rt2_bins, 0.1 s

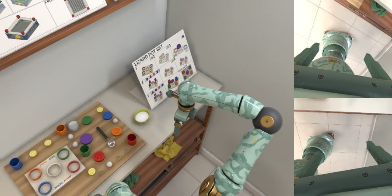R 323 -469 244, 0 0 -100, 0 -100 0, 110. L 347 -23 186, 0 0 -100, 0 -100 0, 110. Base. Camera 139 182 1199, 31 -56 -77, -87 -49 0

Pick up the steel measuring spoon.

0 128 128 128 128 128 128 0 128 128 128 128 128 128 0 131 124 126
